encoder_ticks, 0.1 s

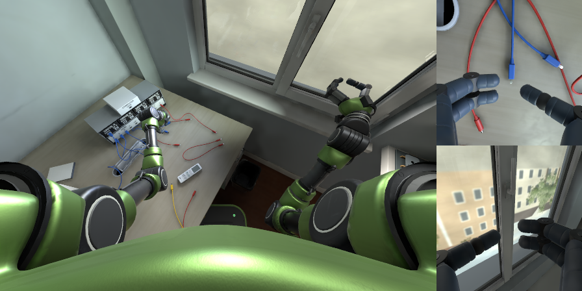R joints 36 0 141 1 -40 -90, 539 -437 1277, 99 9 14, -8 99 -10, 21, tips 0 -19 130, 12 19 131, -12 18 131. L joints 15 21 74 19 -59 134, 658 362 813, 6 17 -98, 92 -40 -1, 25, tips 0 22 129, 12 -20 130, -12 -20 130. Torso joints 633. Base. Head 0 62. Camera 98 0 1620, 47 0 -88, 0 -100 0
2454,2046,3647,2056,1588,1026,21,0,-19,130,12,19,131,-12,18,131,2216,2289,2895,2266,1371,3570,25,0,22,129,12,-20,130,-12,-20,130,633,0,0,2048,2048,2753

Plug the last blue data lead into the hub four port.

2455,2045,3647,2057,1588,1026,20,0,-19,129,12,19,131,-12,18,131,2214,2292,2890,2257,1385,3613,25,0,22,129,12,-20,130,-12,-20,130,633,0,0,2048,2046,2753
